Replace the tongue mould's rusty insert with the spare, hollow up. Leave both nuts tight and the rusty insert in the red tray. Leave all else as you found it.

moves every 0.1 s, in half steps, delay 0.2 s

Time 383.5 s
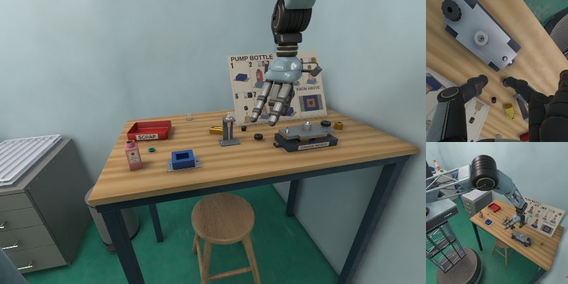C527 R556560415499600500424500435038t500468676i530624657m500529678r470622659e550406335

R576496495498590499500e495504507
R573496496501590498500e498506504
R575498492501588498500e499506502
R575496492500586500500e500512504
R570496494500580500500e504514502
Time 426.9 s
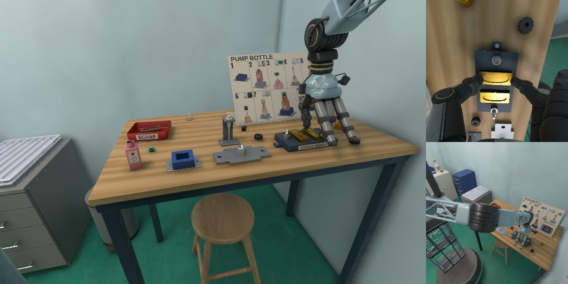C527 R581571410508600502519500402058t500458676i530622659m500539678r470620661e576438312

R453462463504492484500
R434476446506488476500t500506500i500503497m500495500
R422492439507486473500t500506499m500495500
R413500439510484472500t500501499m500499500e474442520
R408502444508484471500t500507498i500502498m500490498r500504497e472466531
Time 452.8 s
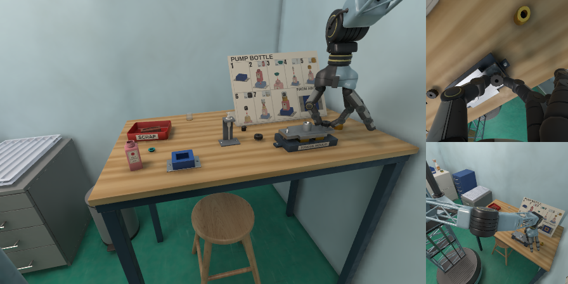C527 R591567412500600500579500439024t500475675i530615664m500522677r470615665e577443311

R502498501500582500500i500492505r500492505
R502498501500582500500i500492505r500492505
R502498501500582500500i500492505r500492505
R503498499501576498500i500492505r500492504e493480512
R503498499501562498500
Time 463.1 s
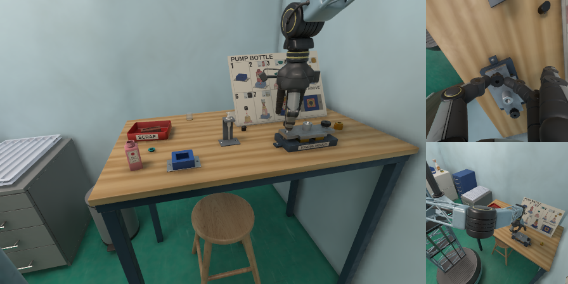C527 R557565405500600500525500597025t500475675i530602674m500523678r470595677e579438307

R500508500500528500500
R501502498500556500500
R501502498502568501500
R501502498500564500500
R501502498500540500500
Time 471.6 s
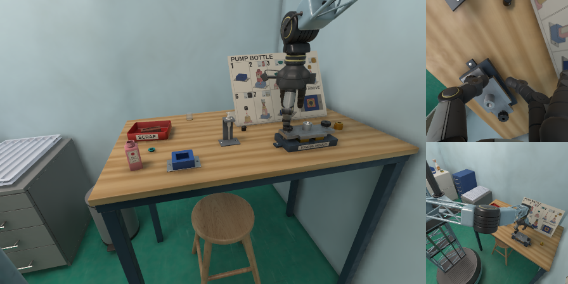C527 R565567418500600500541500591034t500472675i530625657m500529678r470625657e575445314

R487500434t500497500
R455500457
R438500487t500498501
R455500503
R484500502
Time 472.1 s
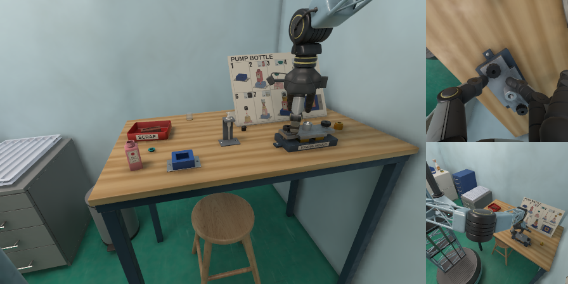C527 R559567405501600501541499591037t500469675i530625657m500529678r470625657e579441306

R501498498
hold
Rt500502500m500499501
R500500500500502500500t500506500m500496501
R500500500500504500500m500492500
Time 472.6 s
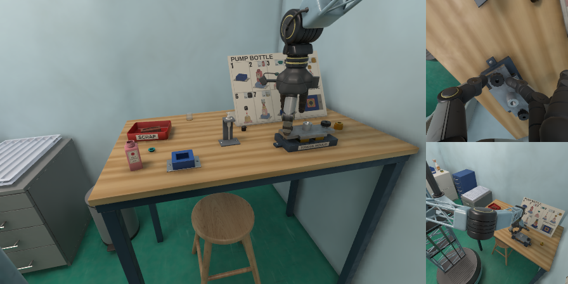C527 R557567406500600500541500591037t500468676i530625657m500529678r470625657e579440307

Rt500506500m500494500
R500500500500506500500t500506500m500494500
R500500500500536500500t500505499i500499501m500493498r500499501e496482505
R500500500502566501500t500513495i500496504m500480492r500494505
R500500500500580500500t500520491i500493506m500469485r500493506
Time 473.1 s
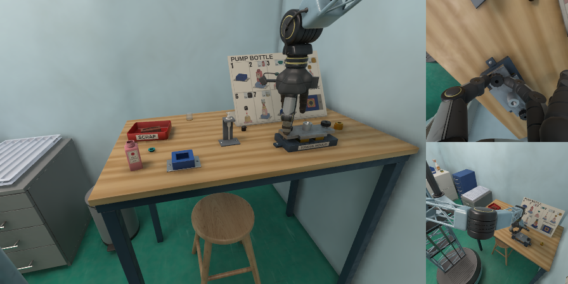C527 R557567406500600500553500585026t500474677i530625657m500524679r470625657e578439308

R500498500500582500500t500523490i500492507m500466483r500493506
R500498500500582500500i500490508m500465484r500492506
R500498500500582500500t500523491i500493505m500466484r500492506
R500496500500582500500i500494504r500492506
R500496500502582501500i500496503r500492505
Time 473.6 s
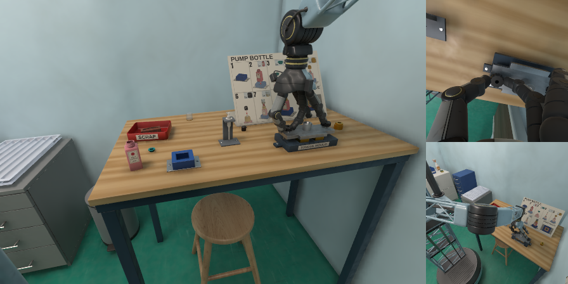C527 R557567406500600500597500523023t500476676i530613667m500522678r470614666e577436310

R500498500502582501500i500495503r500492505
R500498500500582500500r500493504
R500496500500582500500i500498501r500493504
R500496500500582500500i500497502r500494503
R500498500500584500500
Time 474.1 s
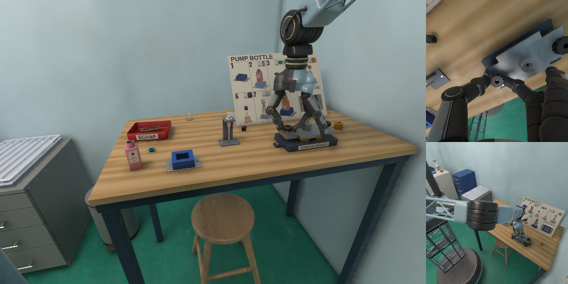C527 R557567406500600500585500448023t500476676i530606671m500522678r470603673e576433311

R500498500500584500500i500497502r500496502
R500496500500582500500i500499500r500496502
R501496498500582500500
R503496499500582500500
R501496498500582500500i500497501r500498500
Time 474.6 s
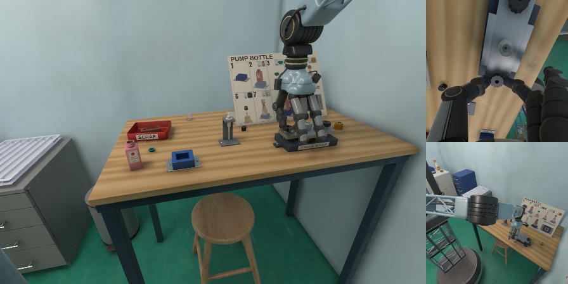C527 R557567406500600500522500402023t500476676i530603673m500522678r470597676e574429314

R501496498500578500500i500495502
R501496498500566500500
R501496498500556500500i500495502
R501496498501552498500
R501496498501550498500
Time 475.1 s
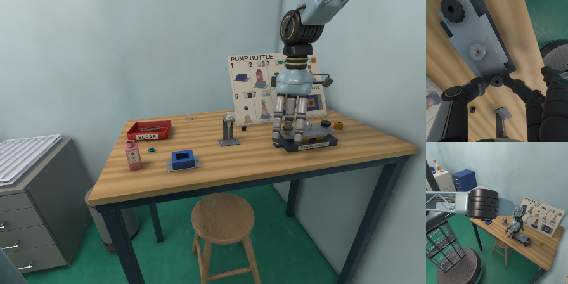C527 R557567406500600500461500408023t500476676i530598675m500522678r470594676e572426316

R501496498500548500500
R501496498500548500500
R501496498500550500500e489482511
R501496498500550500500
R501496498500550500500
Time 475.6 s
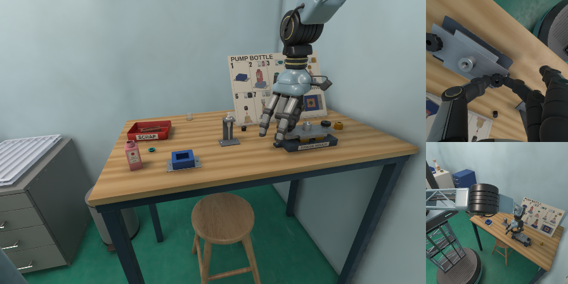C527 R557567406500600500419500441023t500476676i530596676m500522678r470594676e569422319

R501496498500550500500
R501496498500550500500
R501496498500550500500
R501496498501550498500
R501496498501548498500
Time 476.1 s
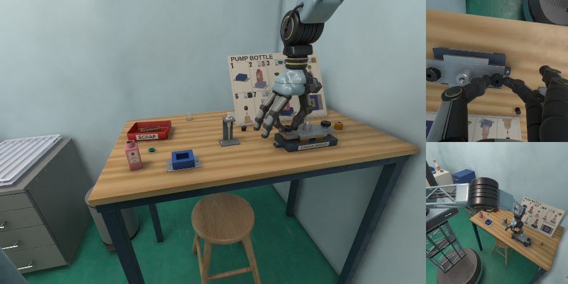C527 R557567406500600500401500485023t500476676i530596676m500522678r470594676e567419322

R501496498500548500500
R501496498500550500500
R501496498500550500500
R501496498500550500500
R501496498500550500500
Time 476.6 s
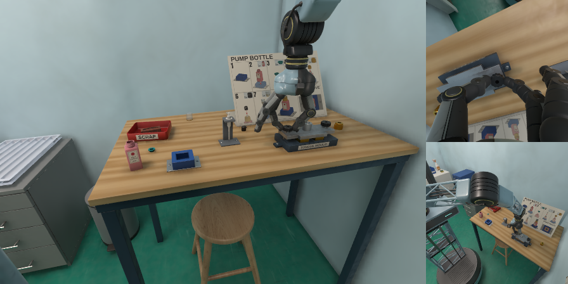C527 R557567406500600500405500532023t500476676i530596676m500522678r470594676e564415325

R501496498500550500500
R501496498500550500500e476478520
R501496498500550500500
R501496498501550498500
R501496498500550500500
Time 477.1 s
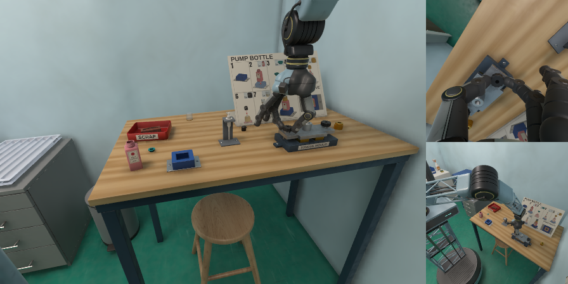C527 R557567406500600500431500572023t500476676i530596676m500522678r470594676e559411329

R501496498498550499500
R501496498500548500500
R501496498500536500500
R501496498500524500500
R501500498500490500500
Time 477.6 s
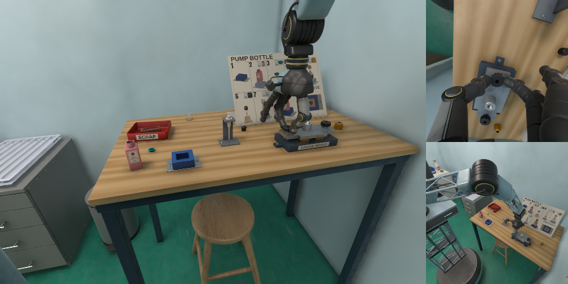C527 R557567406500600501466499594023t500476676i530596676m500523678r470594676e555408332

hold
R501498498
hold
hold
hold
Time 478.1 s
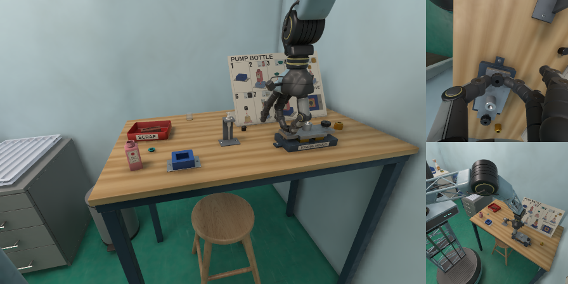C527 R557567406500600501462499592023t500476676i530596676m500523678r470594676e556409331

hold
R501498498500498500500t500513495m500478492
R501498498500496500500t500502499m500496499
Rt500499500m500501500
hold
R500500500t500499500
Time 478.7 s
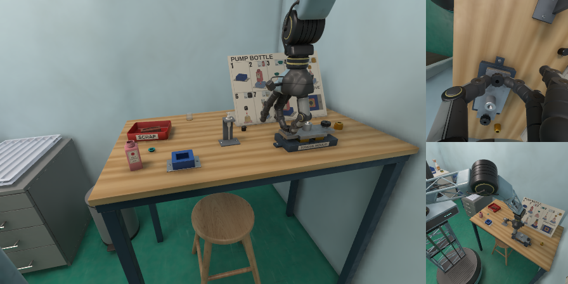C527 R557567406500600501460499592025t500475676i530596676m500524678r470594676e556409331

Rt500499500m500500499
Rt500496500i500502499m500503500r500502499
Rt500493500i500514493m500505500r500514493
Rt500494500i500520489r500520489
Rt500497500i500519488m500502500
R500494500500494500500i500514490r500515490
R500484500500484500500i500510492r500512491
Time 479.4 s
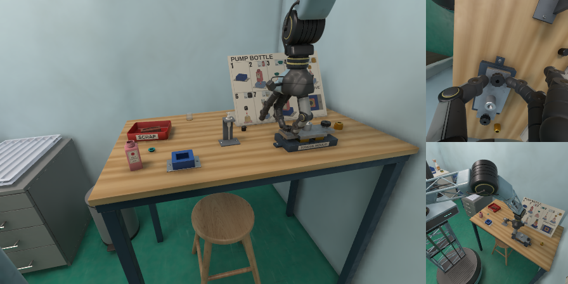C527 R557567406500600501460499592038t500468676i530611668m500530678r470609668e556409331

R501470498500470500500i500507494r500509493
R499454497498454499500i500504496
R499446497496440498500t500497500m500503500r500502498
R500446496496432500500t500493500m500507500r500501499
R502454490490430502500t500490500i500501499m500510500r500501499
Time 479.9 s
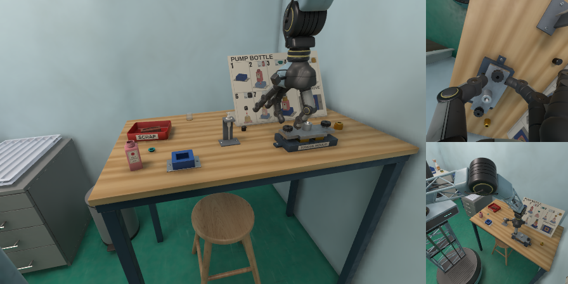C527 R557559406500600500436500577038t500468676i530623658m500530678r470624658e558404326

R501462487486430503500t500488500m500511500
R502466486484430502500t500488500m500511500
R502466486484430502500t500488500m500512500
R503466484483430499500t500491500
R503468484483430499500
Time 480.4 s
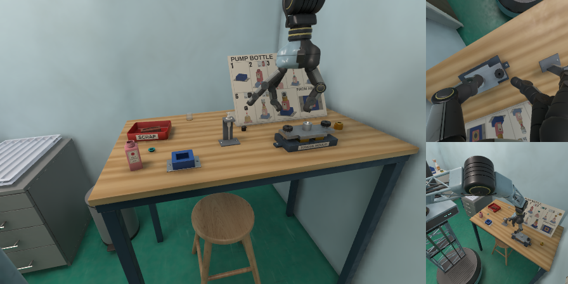C527 R558548402502599490402504519065t500455676i530624657m500543678r470624657e562403321

R500470485482430497500
R500472485483430493500
R499472482483432489500
R497474481483432484500
R497480481484432480500
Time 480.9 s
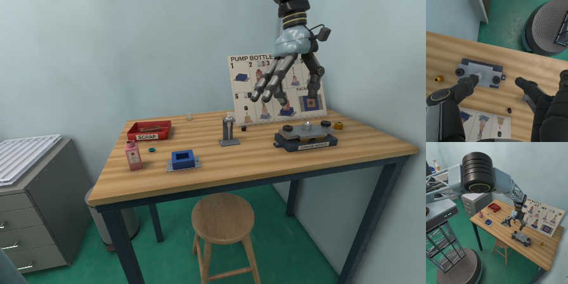C527 R558540398514597481409505459079t500448676i530624657m500550678r470624657e560400322

R499482482485434474500
R497484481486436470500
R497486481489436469500
R498488480489436469500
R499488478487436469500
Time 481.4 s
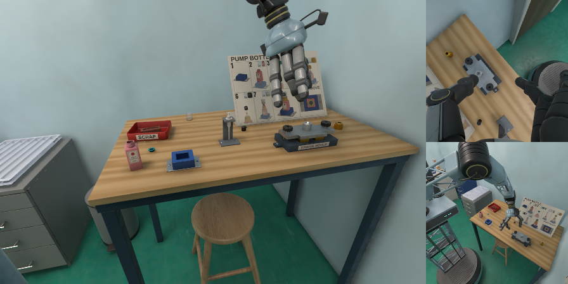C527 R559534393548587488460510409079t500448676i530624657m500550678r470624657e547386328

R498490480489440469500
R500490480492446473500
R501492483493456480500
R500494489495470485500
R499498493497484492500
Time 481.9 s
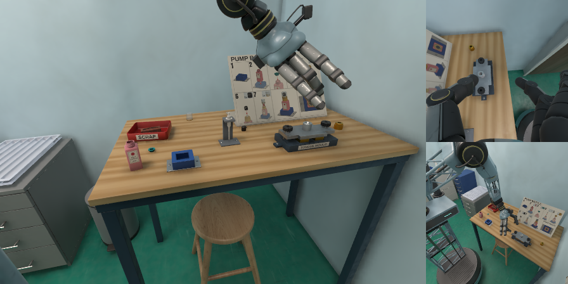C527 R559531388570570515517503402079t500448676i530624657m500550678r470624657e539380330

R499500497497494497500
hold
hold
hold
hold
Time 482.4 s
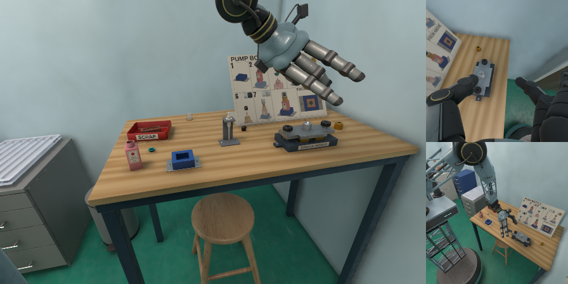C527 R559530387571567521529500404079t500448676i530624657m500550678r470624657e538379331

hold
hold
hold
hold
hold
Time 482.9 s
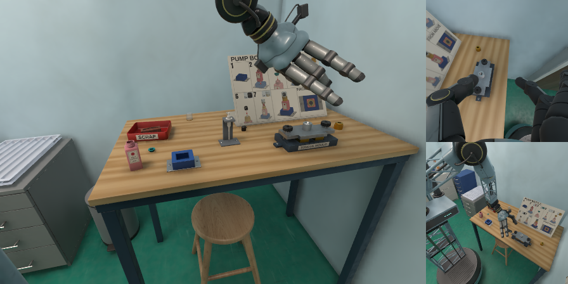C527 R559530387571567521528500404079t500448676i530624657m500550678r470624657e538379331

hold
hold
hold
hold
hold
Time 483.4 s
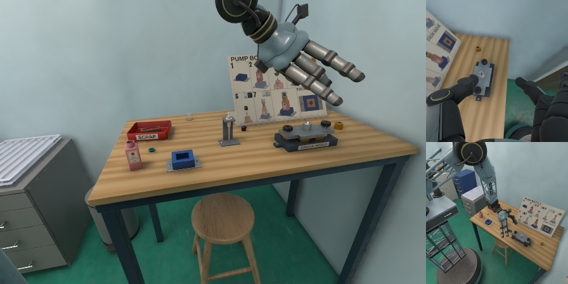C527 R559530387571567521528500404079t500448676i530624657m500550678r470624657e538379331

done
